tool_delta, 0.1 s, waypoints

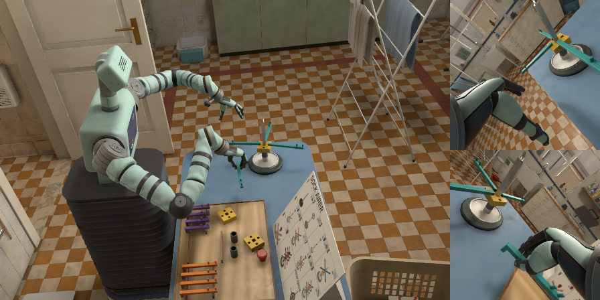R -63 1111 1317, 3 100 -1, 99 -3 11, 7, tips 13 29 104, 19 49 105, 5 49 105. L -87 1106 1669, 0 100 0, -100 0 -2, 81, tips 13 10 103, 18 -89 104, 3 -90 105. Base. Camera 1256, -6 61 79, 99 10 0

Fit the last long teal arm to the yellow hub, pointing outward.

R526525498499498516493t501514495i499493497m500493497 L500500500500500500500 B500500500
